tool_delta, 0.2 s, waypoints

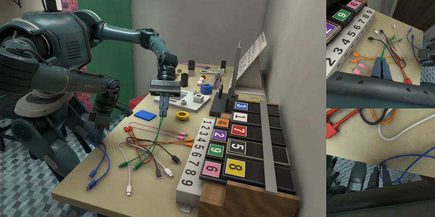R -229 486 719, -26 96 -6, 23 0 -97, 10. L 3 398 756, -9 71 -70, -99 0 12, 3. Base. Camera 503, 0 45 89, 100 -1 0

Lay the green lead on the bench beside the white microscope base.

R500500501500500500508 L500500500500500500497
